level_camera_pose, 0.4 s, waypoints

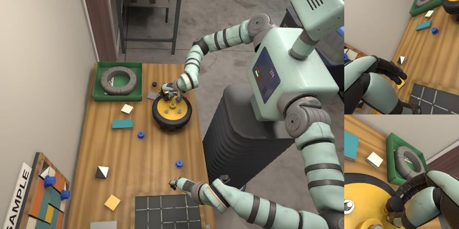R 51 892 707, 1 100 0, -84 0 54, 25, tips 12 21 104, 21 59 106, 5 57 105. L 109 795 219, 0 100 0, 86 -1 -51, 47, tips 13 -9 105, 20 -69 106, 6 -69 105. Base. Camera 1898, 7 83 56, 100 -9 0
R513723427501600500416500554025t500500500i500500500m500500500 L527699305500600500586499449047t500500500i500500500m500500500 B500500500

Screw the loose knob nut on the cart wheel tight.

R513723427501600500401501488031t500497500i500502500m500503500 Lm500501500
